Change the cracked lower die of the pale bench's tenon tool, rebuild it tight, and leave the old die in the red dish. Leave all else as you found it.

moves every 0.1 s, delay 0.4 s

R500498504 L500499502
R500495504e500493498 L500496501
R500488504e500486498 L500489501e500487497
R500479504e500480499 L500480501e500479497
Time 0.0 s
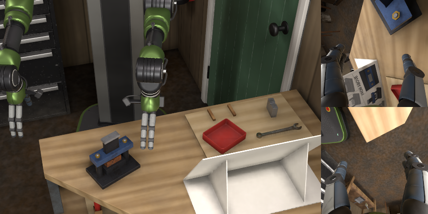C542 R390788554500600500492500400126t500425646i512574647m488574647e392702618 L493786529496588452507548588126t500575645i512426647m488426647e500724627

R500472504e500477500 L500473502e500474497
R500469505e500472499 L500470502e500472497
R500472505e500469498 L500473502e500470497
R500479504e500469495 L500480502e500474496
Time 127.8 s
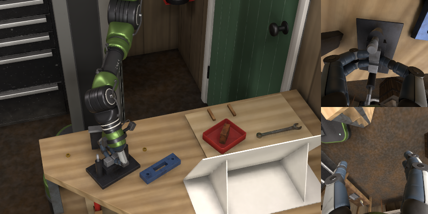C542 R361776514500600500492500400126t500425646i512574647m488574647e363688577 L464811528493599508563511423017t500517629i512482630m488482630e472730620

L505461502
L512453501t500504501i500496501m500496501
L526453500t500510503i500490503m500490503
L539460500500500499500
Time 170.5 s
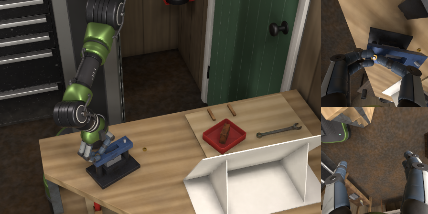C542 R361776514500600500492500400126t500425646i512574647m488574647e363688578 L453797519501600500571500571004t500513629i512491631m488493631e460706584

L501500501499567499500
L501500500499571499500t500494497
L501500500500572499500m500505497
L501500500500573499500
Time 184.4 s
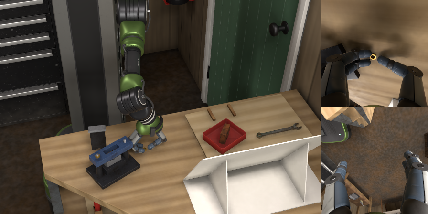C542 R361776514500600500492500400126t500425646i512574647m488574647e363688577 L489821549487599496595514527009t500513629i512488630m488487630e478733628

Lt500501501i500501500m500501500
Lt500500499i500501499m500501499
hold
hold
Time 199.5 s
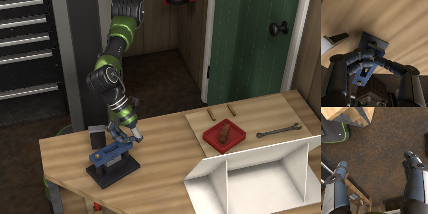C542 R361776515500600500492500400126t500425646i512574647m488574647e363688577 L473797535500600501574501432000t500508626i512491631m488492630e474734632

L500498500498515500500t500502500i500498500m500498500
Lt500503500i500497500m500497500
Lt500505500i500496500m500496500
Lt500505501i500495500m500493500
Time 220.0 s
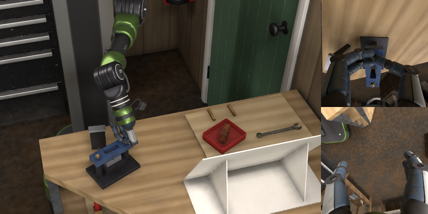C542 R361776515500600500492500400126t500425646i512574647m488574647e363688577 L473797535499600501542501409000t500508627i512491631m488492630e476735637

Lt500505500i500495500m500494500
Lt500505501i500495500m500494500
Lt500504502m500496501
Lt500503502
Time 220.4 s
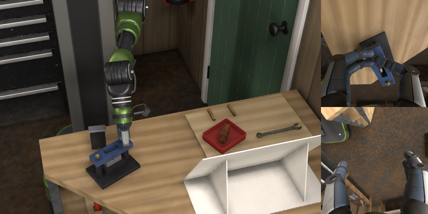C542 R361776514500600500492500400126t500425646i512574647m488574647e363688577 L473797535500600500516500401002t500510627i512489631m488491630e476735639

L501499501500489500500
L501499501500471500500m500499500
L501499501500455500500t500501500
L501499501500446500500
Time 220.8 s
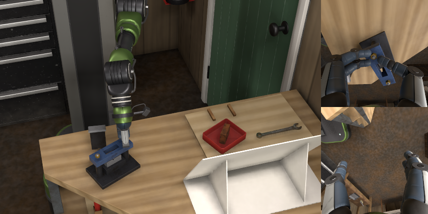C542 R361776514500600500492500400126t500425646i512574647m488574647e363688577 L473797535500600499516499401013t500515629i512484631m488485630e476735639

L500499500499444500500
L501499500499443500500t500499500i500501500m500501500
L501499501500443499500t500495500i500505500m500505500
L501499501500443499500
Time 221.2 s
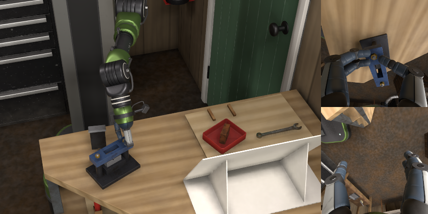C542 R361776514500600500492500400126t500425646i512574647m488574647e363688577 L473797535500600500548500412015t500517629i512484631m488484630e475735636

L500498501500455499500t500495500i500506500m500505500
L500499501500473500500t500495500i500506500m500505500
Lt500495500i500506500m500505500
L501502501t500495500i500506499m500505500
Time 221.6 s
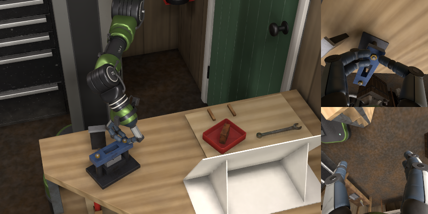C542 R361776514500600500492500400126t500425646i512574647m488574647e363688577 L474797535499600500592500461010t500514629i512486631m488487631e473733626

Lt500499500i500501499m500500499
L500503501t500497498i500503497m500503498
L500503501500512500500
L500502501500530500500t500498498m500503498
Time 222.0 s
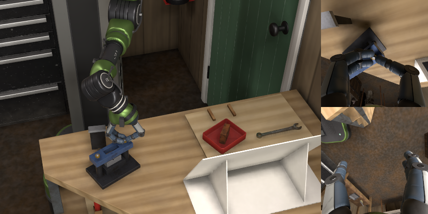C542 R361776514500600500492500400126t500425646i512574647m488574647e363688578 L474796535500600499600500492000t500509630i512492632m488492631e472731622

L500502500500546500500t500498499i500504498
L500502500500554500500
L500502500500557499500t500497499i500505498m500503499
L500502501500558499500
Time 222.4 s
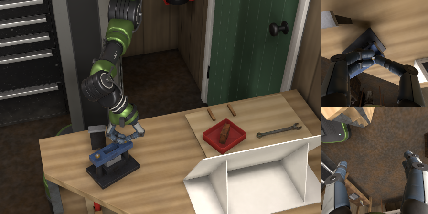C542 R361776514500600500492500400126t500425646i512574647m488574647e363688577 L474797535500600499599500485000t500508628i512491631m488492631e472732624

L499502501499558500500t500496498i500506497m500504498
L500502501499557500500
L500501501498546500500t500498499i500503499m500502499
L500499501t500500501i500499500m500499500
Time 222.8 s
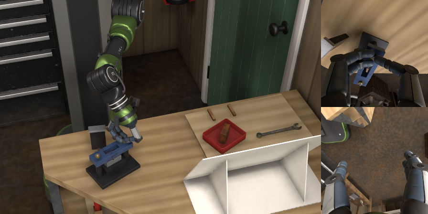C542 R361776515500600500492500400126t500425646i512574647m488574647e363688577 L473797535500600500573500432000t500508628i512491631m488492630e474734633

L500498501499512500500t500502500i500498500m500498500
Lt500503500i500497500m500497500
Lt500505500i500495500m500496500
Lt500506501i500494500m500493500
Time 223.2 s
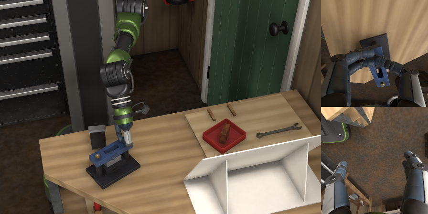C542 R361776514500600500492500400126t500425646i512574647m488574647e363688577 L473797535500600500522500402000t500508628i512491631m488492631e476735638

Lt500506501
Lt500504501
L500499501499495500500
L500500501500478500500i500500499
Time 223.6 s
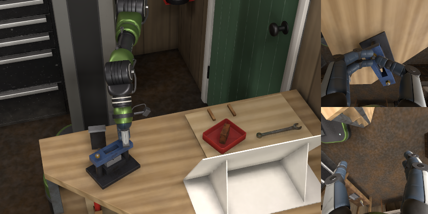C542 R361776514500600500492500400126t500425646i512574647m488574647e363688577 L473797535500600500516500401006t500512628i512487631m488489630e476735639

L501500501500459500500
L501499501500445500500
L501499501499439500500
L501498500499437499500
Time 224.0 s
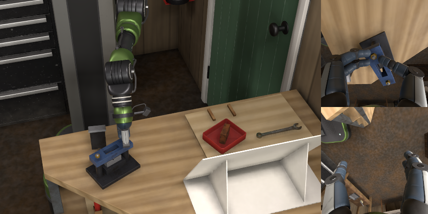C542 R361776514500600500492500400126t500425646i512574647m488574647e363688577 L473796535500600500519500402015t500516629i512484631m488484631e476735639

L501499500500441499500t500496500i500505500m500505500
L501498500500459499500
Lt500496500i500505500m500505500
Lt500496500i500505500m500505500
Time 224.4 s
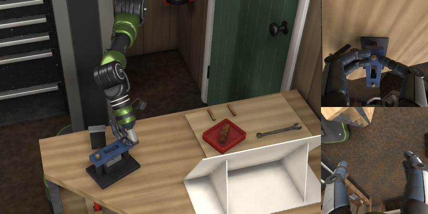C542 R361776514500600500492500400126t500425646i512574647m488574647e363688577 L473797535499600500572501431015t500516629i512484630m488484631e474734632

L500499502500498500500t500496500i500505500m500505500
L500501502t500496500i500500501m500505500
L500502501500500500500t500496501i500499500m500505500
Lt500500499i500501499m500501499
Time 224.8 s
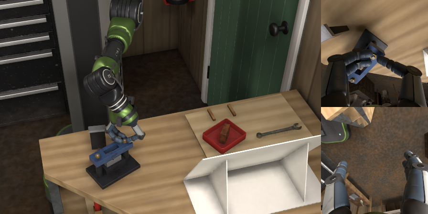C542 R361776514500600500492500400126t500425646i512574647m488574647e363688578 L474797535500600499595500469006t500512629i512489630m488489631e472733626

Lt500498498i500504498m500503497
hold
L500502501m500503498
Lt500498499
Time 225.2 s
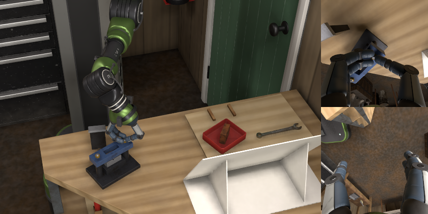C542 R361776514500600500492500400126t500425646i512574647m488574647e363688577 L474797535500600499595500470000t500508629i512490631m488492632e472732626

L500503501500502500500
L500503501500510500500t500497499i500505498m500504498
L500503501500519500500
L500503501500525500500t500496499i500506498
L500503501500528500500i500506497m500505497
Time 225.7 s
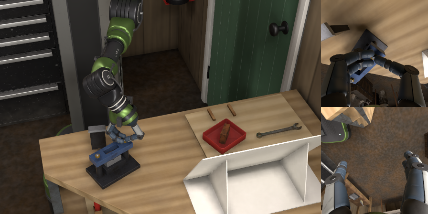C542 R361776515500600500492500400126t500425646i512574647m488574647e363688577 L473797535500600499595500469000t500508627i512491631m488492631e472732626

L500503501500528500500t500495498i500507497
L500503501500529500500
L500503501500529500500
L500503501500529500500t500494497i500508496m500507496
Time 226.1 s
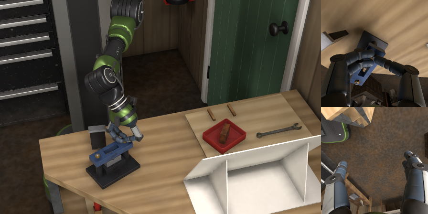C542 R361776515500600500492500400126t500425646i512574647m488574647e363688577 L473797535500600499585499447000t500508627i512491631m488492631e473733630

L500503501500529500500
L500503501500528500500t500493496i500509495
L500502501500528500500
L500502501500529500500t500492495m500508495
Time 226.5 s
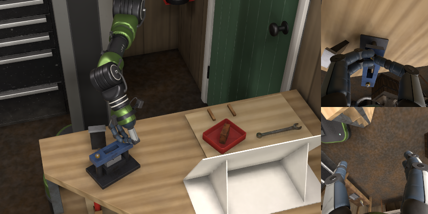C542 R361776515500600500492500400126t500425646i512574647m488574647e363688577 L473797535500600500563500422000t500508627i512491631m488492631e475734634

L500502501500529500500
L500502501499527500500t500491495i500510495m500509495
L500502501499519500500
Lt500490494i500511494m500510494
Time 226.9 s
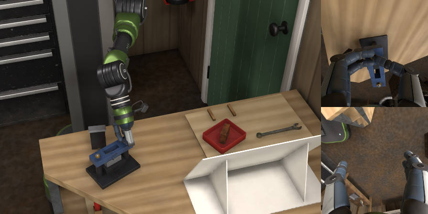C542 R361776515500600500492500400126t500425646i512574647m488574647e363688577 L473797535500600500535500406000t500508627i512491631m488492631e476735637

hold
Lt500489493i500512493
hold
L500500501t500488493i500513493m500511493
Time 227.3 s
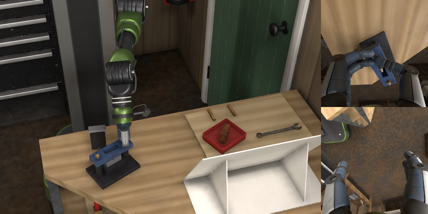C542 R361776515500600500492500400126t500425646i512574647m488574647e363688577 L473797535500600499511499401000t500508627i512491631m488492631e476735639

hold
Lt500487492i500514492m500512493
L500500501
Lt500487490i500515490m500513491
L500499501
Lt500485489m500514490
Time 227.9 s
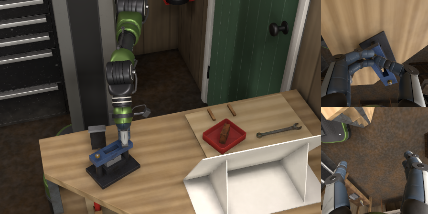C542 R361776514500600500492500400126t500425646i512574647m488574647e363688577 L473797535500600499510499401000t500507627i512491631m488492631e476735639

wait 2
L500501501t500490493i500511494m500510494
L500502501t500498499i500503499m500502499
L500501501t500501500i500499500m500499500
L500499501t500503500i500497500m500497500
Lt500504500i500496500m500496500
Lt500506501i500494500m500493500
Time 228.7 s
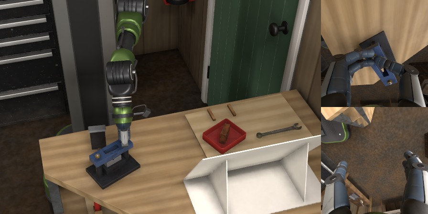C542 R361776514500600500492500400126t500425646i512574647m488574647e363688577 L473797535500600499510499401000t500508628i512491631m488492631e476735639

Lt500506502i500495500m500493500
Lm500495500
Lt500503501
Li500499499
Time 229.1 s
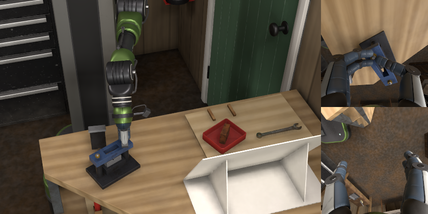C542 R361776514500600500492500400126t500425646i512574647m488574647e363688577 L473797535500600499510499401006t500512628i512487631m488488631e476735639

L501499501500489500500
L501499501500470500500t500501500
L500499501500453501500
L500499501500443500500
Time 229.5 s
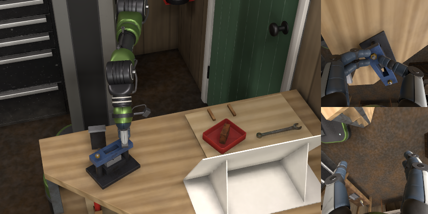C542 R361776514500600500492500400126t500425646i512574647m488574647e363688577 L473797535500600499510499401015t500516629i512484631m488484631e476735639

L501499501500439500500
L501498500499438499500
L501498500499449499500t500495500i500505500m500506499
L501498500500468499500
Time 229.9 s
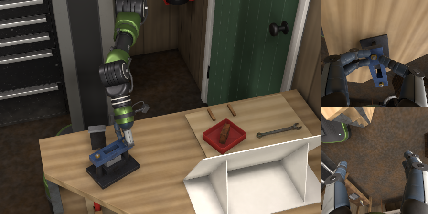C542 R361776514500600500492500400126t500425646i512574647m488574647e363688577 L473797535499600500552501414016t500517629i512484630m488484631e475735636

L500499501t500495500i500505500
Lt500495500i500505500m500505500
L500500502500499500500t500495500i500505500m500505500
L500502502t500495500i500505500m500505500
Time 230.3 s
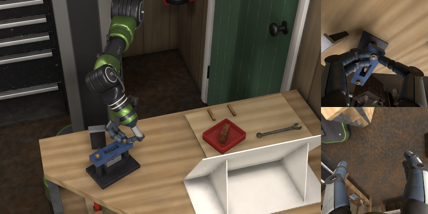C542 R361776514500600500492500400126t500425646i512574647m488574647e363688577 L474797535500600499591500459009t500514629i512487630m488487630e473733628

L500503501t500498500i500501500m500502500
Lt500497497i500502498m500502498
Li500503498m500503498
Lt500495498i500504498m500504498
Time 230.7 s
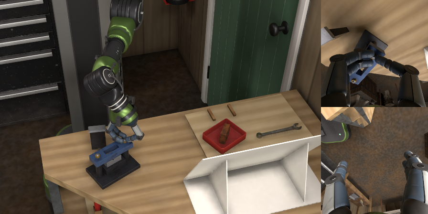C542 R361776514500600500492500400126t500425646i512574647m488574647e363688578 L474796535500600499593500463000t500509630i512491631m488492631e473733627

Li500505498m500505498
L500503501
L500503501500503500500t500495497i500506497m500506497
L500504501500508500500
L500504501500513500500t500494497i500507497m500507497
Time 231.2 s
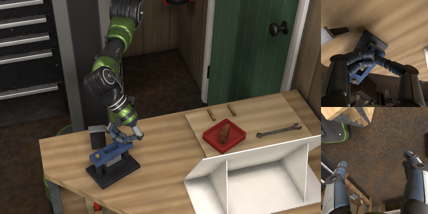C542 R361776515500600500492500400126t500425646i512574647m488574647e363688577 L474797535500600499593499463000t500507628i512491630m488492631e473733627

L500503501500516500500
L500503501500515500500t500493496m500507496
Lt500492495i500508496
hold
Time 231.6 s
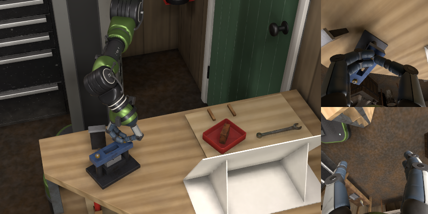C542 R361776515500600500492500400126t500425646i512574647m488574647e363688577 L474797535500600499590499457000t500507628i512491630m488492631e473733628

hold
Lt500491494i500509495m500508495
hold
L500500501500500500500t500490494i500510495m500509495
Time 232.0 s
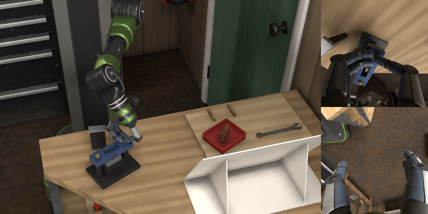C542 R361776515500600500492500400126t500425646i512574647m488574647e363688577 L473797535501600499584499446000t500507628i512491631m488492631e473734630

hold
Lt500489493i500511494m500510494
hold
L500499501500500500500t500488492i500512493m500511494
hold
Lt500487491m500511493
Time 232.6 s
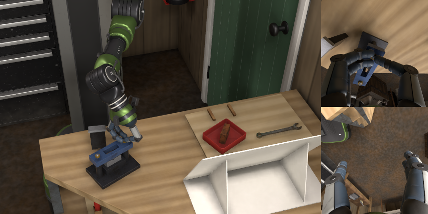C542 R361776514500600500492500400126t500425646i512574647m488574647e363688577 L473797535501600499584499446000t500508628i512491631m488492631e473734630

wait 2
L500501501t500493496i500506497m500506497
L500503501500501501500t500501500i500500501m500500501
L500501501t500502500i500498500m500498500
L501498501t500503500i500497500m500497500
L501492501501501500500t500505501i500495500m500495500
L500485501t500505501m500495500
L494480506500507500500t500509501i500493500m500491500
